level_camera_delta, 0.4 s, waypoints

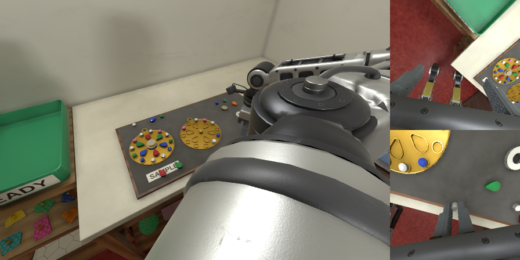R 179 420 415, 0 100 0, 50 0 87, 12. L -360 164 141, 0 100 0, 50 0 87, 110. Base. Head -60 45. Camera 1254, 0 71 71, 100 0 0

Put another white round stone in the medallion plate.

R411493477500500500489 L500500500 B500500500 E500500
